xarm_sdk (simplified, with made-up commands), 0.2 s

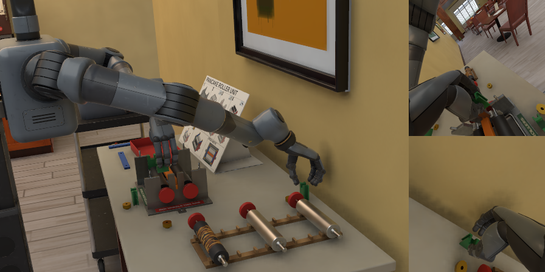R 742 -244 56, -1 -1 -100, 98 -22 0, 29, tips 17 24 123, 26 70 124, 6 70 125, -15 71 121. L 355 -83 146, 0 -3 -100, 12 99 -3, 11, tips 18 -35 122, 25 -62 124, 6 -63 124, -15 -74 121. Base. Camera -25 -1446 666, 34 89 -31, 92 -38 -8
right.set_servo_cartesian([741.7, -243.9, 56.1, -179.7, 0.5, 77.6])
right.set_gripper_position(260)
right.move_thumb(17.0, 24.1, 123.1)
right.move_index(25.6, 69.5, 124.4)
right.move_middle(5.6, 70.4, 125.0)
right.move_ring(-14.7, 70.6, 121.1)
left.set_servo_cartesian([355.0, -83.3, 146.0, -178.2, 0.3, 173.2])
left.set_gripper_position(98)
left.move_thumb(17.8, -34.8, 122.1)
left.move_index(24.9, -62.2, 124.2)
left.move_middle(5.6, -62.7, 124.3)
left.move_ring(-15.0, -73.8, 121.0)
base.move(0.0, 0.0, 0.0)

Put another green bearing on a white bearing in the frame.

right.set_servo_cartesian([741.9, -244.0, 37.9, -179.6, 0.5, 77.4])
right.set_gripper_position(261)
right.move_thumb(17.0, 23.9, 123.1)
right.move_index(26.1, 70.0, 124.3)
right.move_ring(-15.1, 70.5, 121.1)
left.set_servo_cartesian([354.9, -82.6, 133.9, -175.7, 0.8, 173.3])
left.set_gripper_position(0)
left.move_thumb(21.4, -54.9, 114.1)
left.move_index(23.9, -48.5, 119.3)
left.move_middle(5.6, -55.6, 121.0)
left.move_ring(-15.4, -73.9, 120.9)
